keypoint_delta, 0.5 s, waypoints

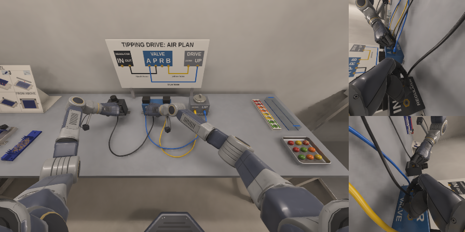R -136 550 552, -16 77 62, -98 -20 -2, 0, tips 19 37 104, 20 52 105, 7 45 63, -10 43 56, -22 42 51. L -345 551 553, 1 79 61, -100 1 0, 0, tips 19 -38 103, 19 -52 105, 7 -45 63, -10 -43 56, -22 -42 51. Base. Head 0 46. Camera 588, 0 71 70, 100 0 0

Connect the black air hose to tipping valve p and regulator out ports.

R503498494504502500496500500t502521489i504482488m500500501r500500500l501500500 L500497492495501499504501500t501480489i504519487m500500500r500500501l500500500 B501500500 E499500
